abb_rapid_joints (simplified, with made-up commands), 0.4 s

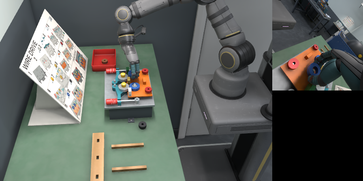R joints 59 37 58 92 6 76 -104, 449 -16 937, 0 0 -100, -14 99 0, 32, tips 12 16 104, 21 61 105, 5 61 105. Torso joints 484. Base. Camera 507 832 1583, -6 -75 -66, -100 8 0
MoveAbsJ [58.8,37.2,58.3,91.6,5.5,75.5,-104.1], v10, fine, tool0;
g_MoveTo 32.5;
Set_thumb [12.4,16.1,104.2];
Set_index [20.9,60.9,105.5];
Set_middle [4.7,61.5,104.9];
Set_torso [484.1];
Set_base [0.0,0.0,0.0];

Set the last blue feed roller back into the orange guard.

MoveAbsJ [59.0,37.5,58.0,92.5,5.3,74.5,-104.5], v20, fine, tool0;
g_MoveTo 17.6;
Set_thumb [14.5,36.4,98.7];
Set_index [19.4,50.3,103.3];
Set_middle [4.6,51.8,101.9];
